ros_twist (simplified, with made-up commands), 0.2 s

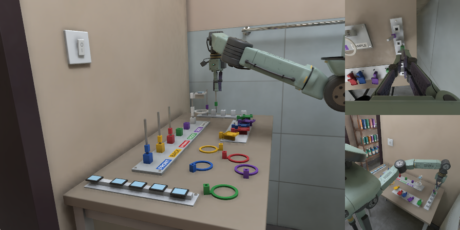R 722 -349 151, 0 0 -100, -6 -100 0, 4. Base. Camera 364 935 324, 42 -88 -22, -90 -42 -5

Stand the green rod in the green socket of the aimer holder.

twist: {linear: {x: -0.017, y: 0.048, z: 0.110}, angular: {x: 0.00, y: 0.00, z: 0.00}}
gripper: {position: 0.000}
cmd_vel: {linear: {x: 0.000, y: 0.000}, angular: {z: 0.00}}
